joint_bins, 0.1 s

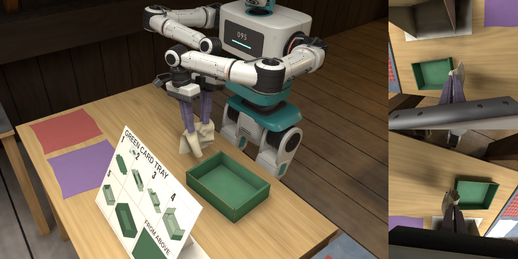R joints 99 9 -93 109 -99 76 -78, 393 85 207, 26 22 -94, -4 98 22, 5. L joints 98 16 -94 88 -86 101 74, 462 88 204, -2 22 -98, 5 -97 -22, 4. Torso joints 395. Base. Camera 1053 871 920, -50 -64 -59, -79 62 0

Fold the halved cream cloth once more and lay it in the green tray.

123 122 128 122 122 121 132 9 132 131 117 131 129 129 125 10 130 128 128 128
